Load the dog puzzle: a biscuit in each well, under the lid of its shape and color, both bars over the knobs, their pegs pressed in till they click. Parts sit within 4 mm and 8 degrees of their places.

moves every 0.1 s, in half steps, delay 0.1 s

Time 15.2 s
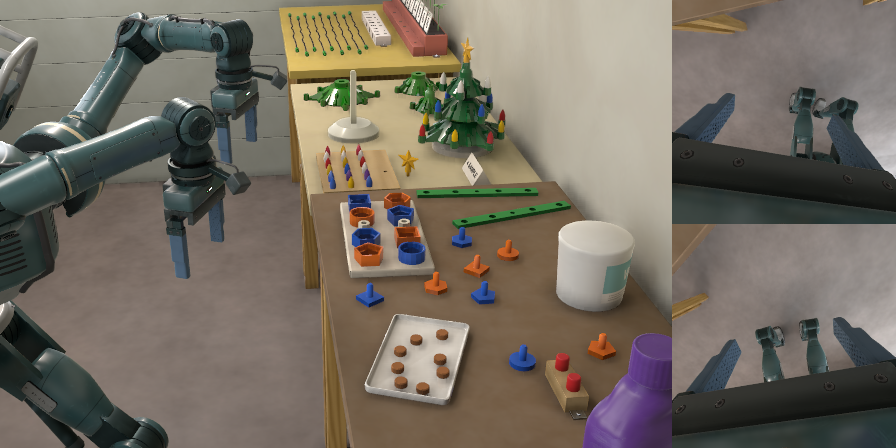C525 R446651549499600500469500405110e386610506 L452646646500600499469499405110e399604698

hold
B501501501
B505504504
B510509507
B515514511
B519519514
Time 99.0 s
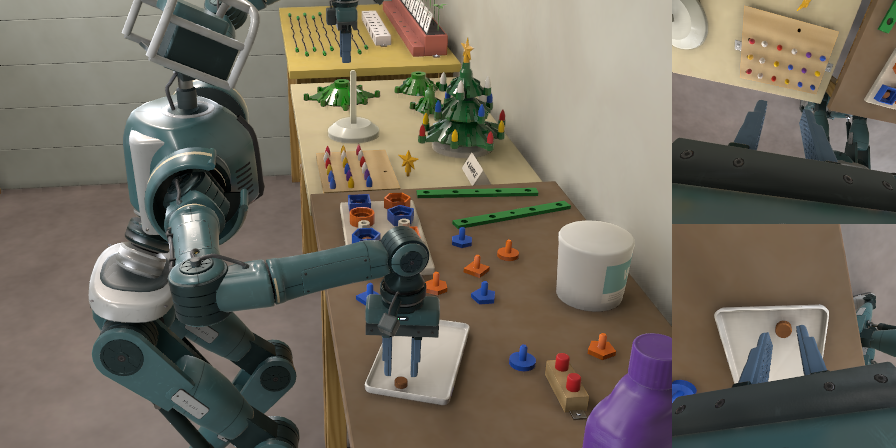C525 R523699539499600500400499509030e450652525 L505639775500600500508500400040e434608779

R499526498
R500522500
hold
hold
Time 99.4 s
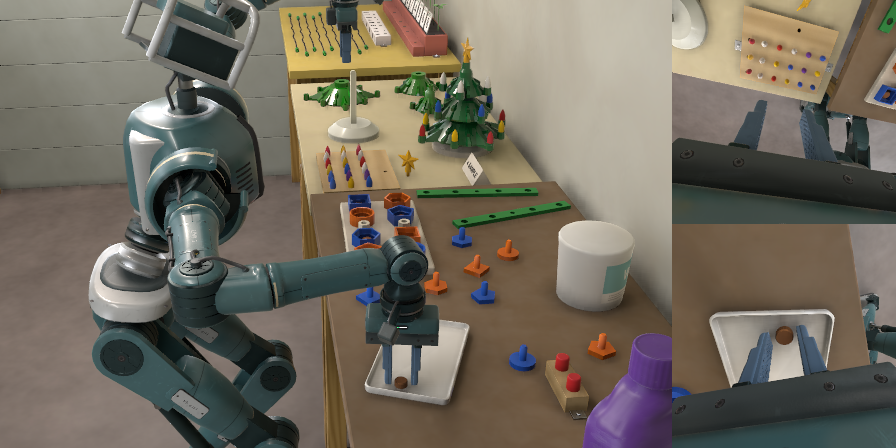C525 R524704539500600500400500509030e449653525 L505639775500600500508500400040e434608779

R500500500
R500500500500500500497
hold
R500500500500500500497
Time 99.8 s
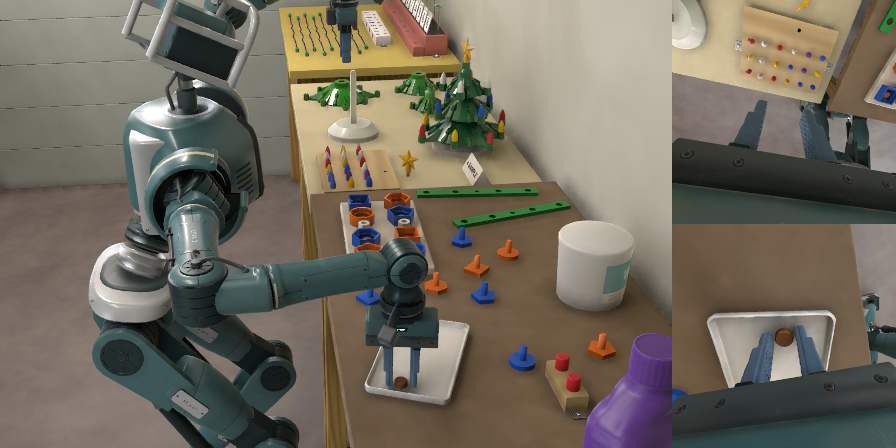C525 R524704539500600500400500509027e449653525 L505639775500600500508500400040e434608779

hold
R500500500500500500497
hold
R500500500500500500497
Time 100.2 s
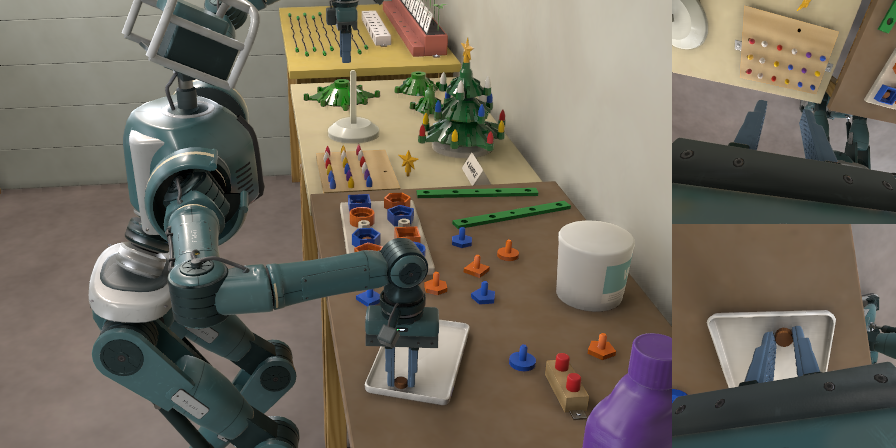C525 R524704539500600500400500509021e449653525 L505639775500600500508500400040e434608779

hold
hold
R500500500500500500496
R500500500500500500509
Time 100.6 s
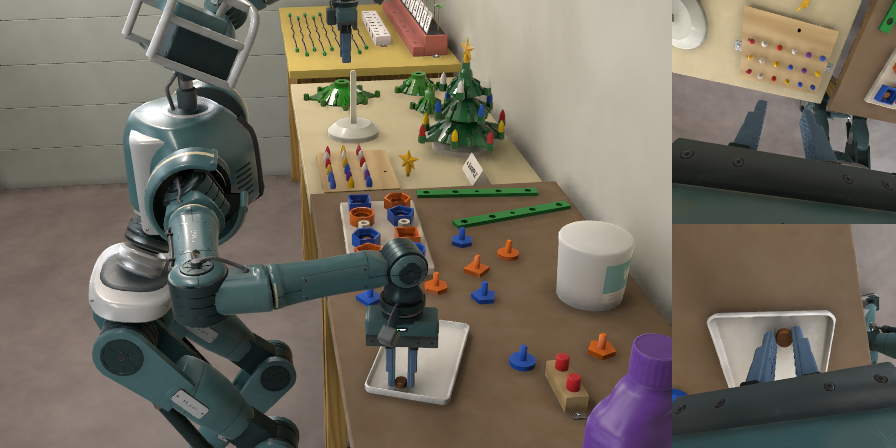C525 R524704539500600500400500509019e449653525 L505639775500600500508500400040e434608779

hold
R500500500500500500497
hold
hold
R500500500500500500509
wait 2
R498482510500498500500
R498462526500494500500
R496454556500484500500
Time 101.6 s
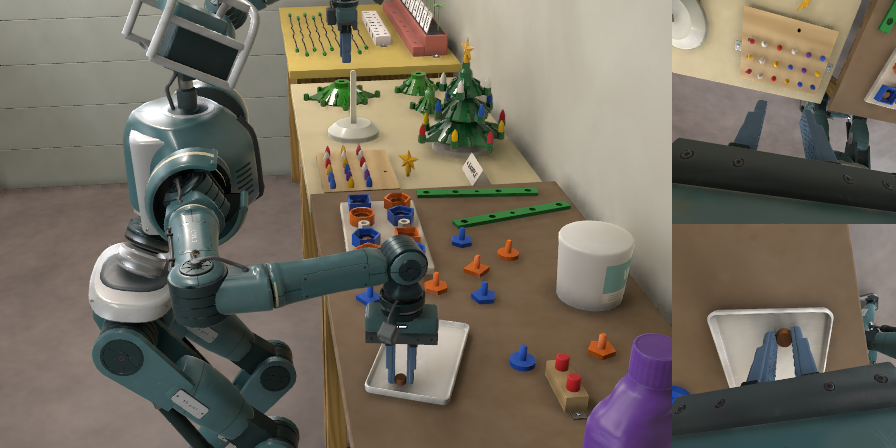C525 R523702540500600500400500508018e449653525 L505639775500600500508500400040e434608779

R495458584500474500500
R493464601500468500500e530474509
R491468607501466502500e532464510
R490472609501466502500
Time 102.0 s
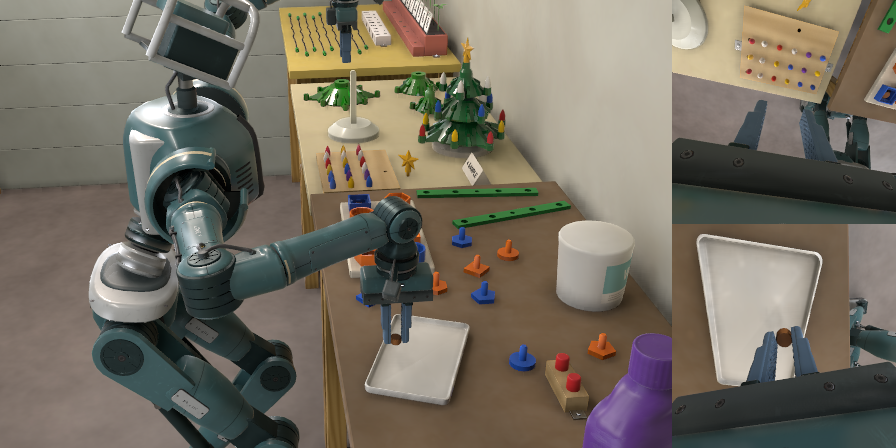C525 R522693558500600499401500489018e453649526 L505639775500600500508500400040e434608779

R490476609500466500500
R491482611500466500500
R491484611503466501500
R491486611503466501500
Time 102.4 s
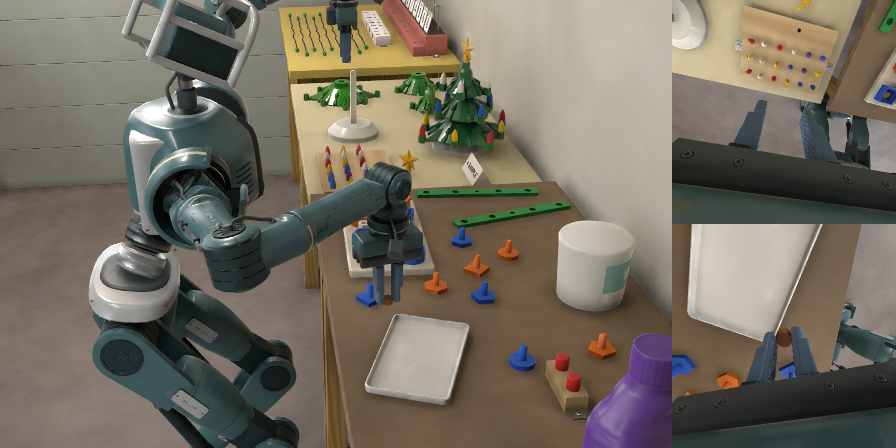C525 R520689580500600499406500465018e463641529 L505639775500600500508500400040e434608779

R491488611503466501500e564450543
R492490613500466500500
R491494611500466500500
R491498611502466499500
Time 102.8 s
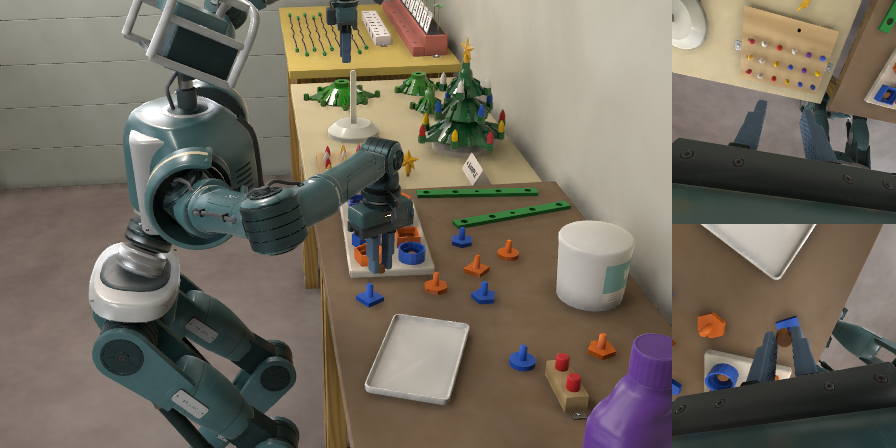C525 R518687604500600498418499443018e476631538 L505639775500600500508500400040e434608779

R491502611503466501500e567466571
R493508610501466502500e567470580
R493514606500468500500e562478582
R495522584502476499500e549492567
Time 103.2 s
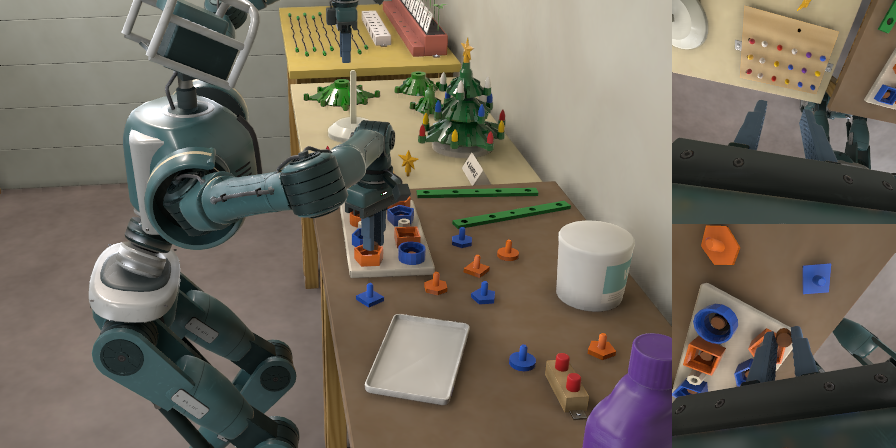C525 R515688626499600499434498425018e491624554 L505639775500600500508500400040e434608779

R495528559502484499500
R497534529502492499500
R500536509500496500500
R500524500
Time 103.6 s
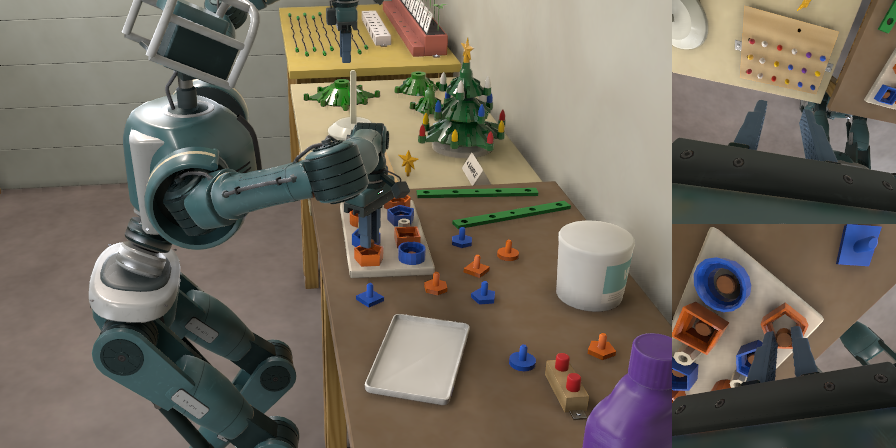C525 R514694637500600499442499419018e499623565 L505639775500600500508500400040e434608779

hold
R500500500
hold
R502500499500500500510
R500500500500500500508
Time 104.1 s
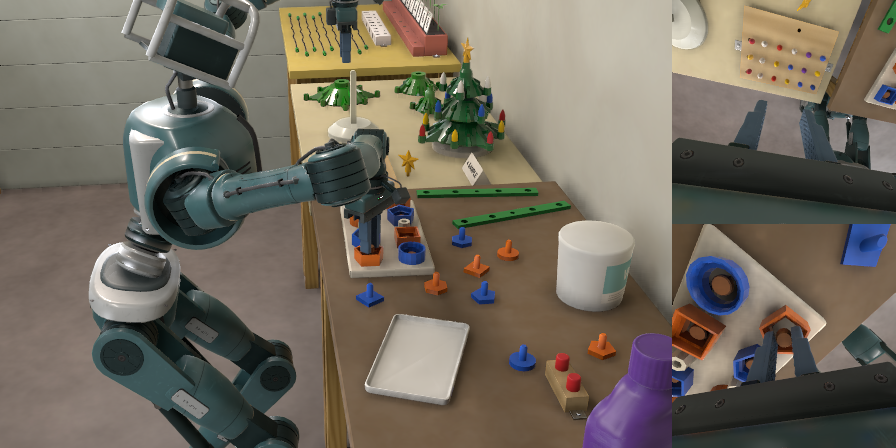C525 R514696637500600499442499418018e500625565 L505639775500600500508500400040e434608779

hold
hold
hold
hold
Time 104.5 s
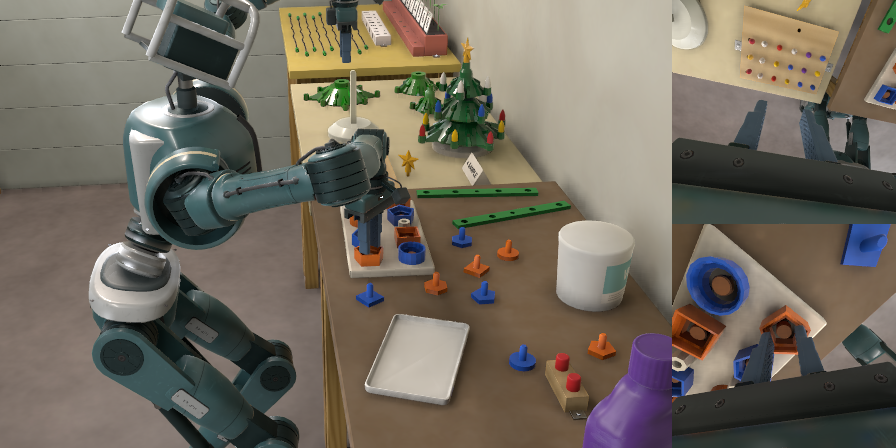C525 R514696637500600499442499418026e500625565 L505639775500600499508499400040e434608779

R513482491500496500500
R531466481500494500503
R558460464502490499500
R579466453500486500500
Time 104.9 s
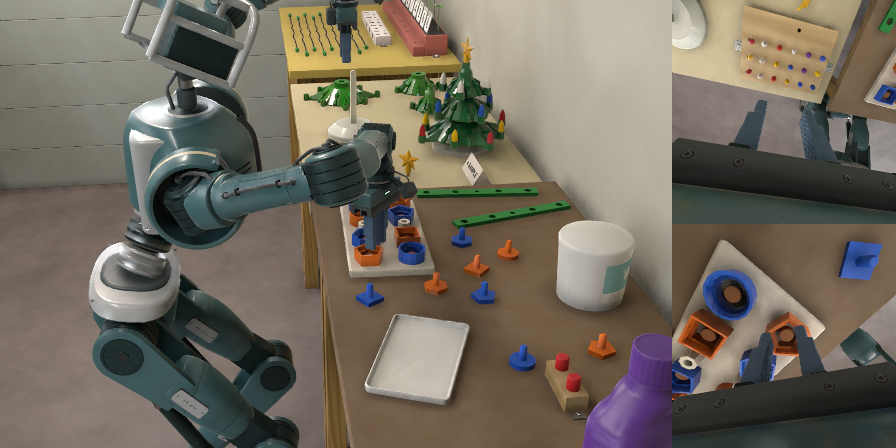C525 R519691635500600499445499417029e499624564 L505639775500600499508499400040e434608779

R593474446500482500500e492506486
R597482444500482500497
R596490442500482500500
R596496442500482500500
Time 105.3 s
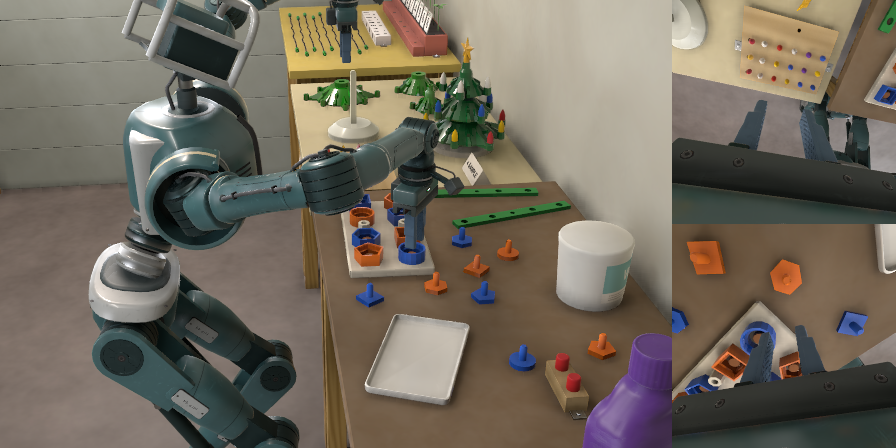C525 R538686624499600500455500411026e497626560 L505639775500600499508499400040e434608779

R596504442499480498500
R594510443499480498500
R588520448499482498500
R578528454499484498500
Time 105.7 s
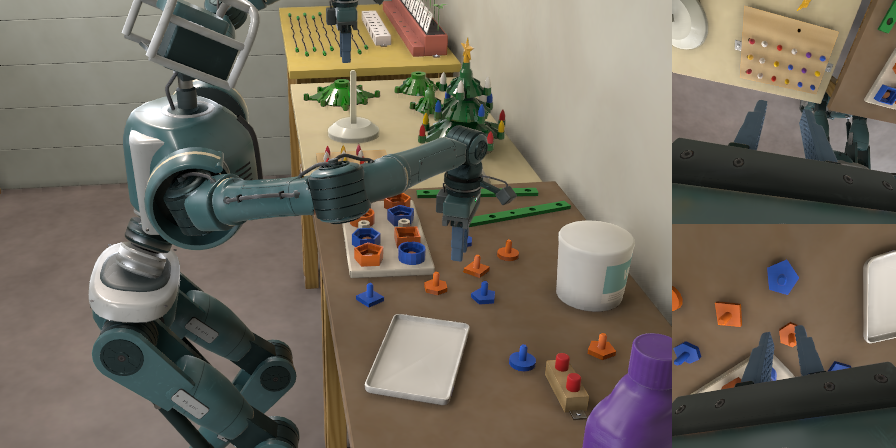C525 R557687612499600500468500405026e500631562 L505639775500600500508500400040e434608779

R552536470499490498503
R528538485499494498500e510514510
R511526494499498498497
hold
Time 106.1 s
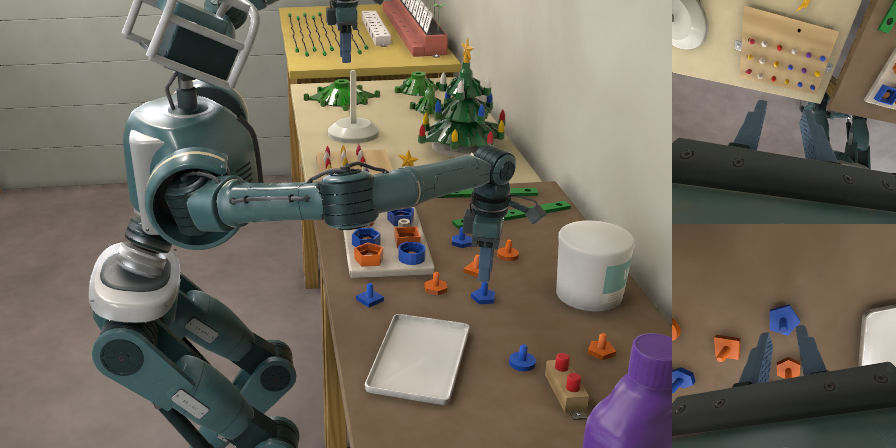C525 R567694607499600500474500403028e504635566 L505639775500600500508500400040e434608779

hold
R499500503
hold
hold
R500500500500500500503
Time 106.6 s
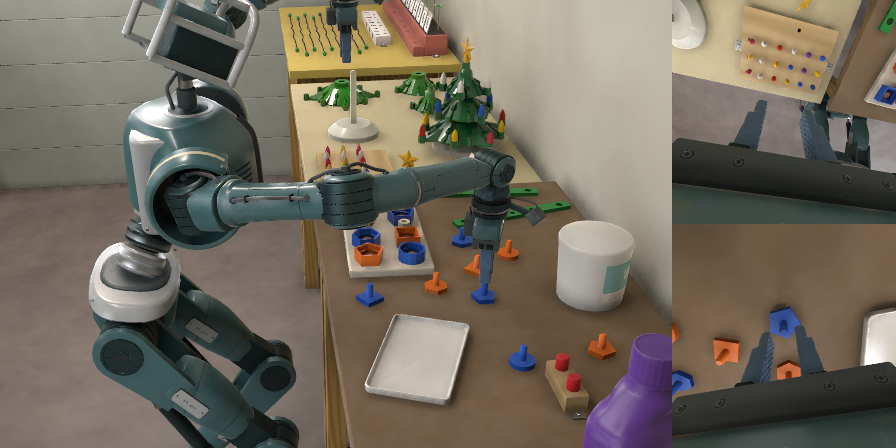C525 R567695607500600500474500403027e504635566 L505639775500600500508500400040e434608779

R500500500500500500503
hold
R500502500
R500514500
